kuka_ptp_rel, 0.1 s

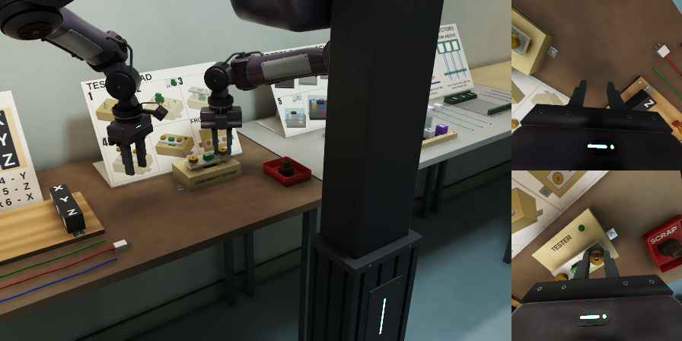R joints 15 -3 -24 64 -19 -78 72, 481 -44 81, 0 0 -100, -50 -86 0, 25. L joints 53 42 -87 81 -63 -23 -24, 444 218 116, 0 -1 -100, -55 84 -1, 38. Torso joints 945. Base. Camera -576 530 602, 75 -49 -44, -55 -84 -1

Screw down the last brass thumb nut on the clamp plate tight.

R: PTP_REL {A1 0.26, A2 0.21, A3 -0.11, A4 -0.19, A5 -1.43, A6 0.15, A7 -1.63}
R: GRIP(39.6)
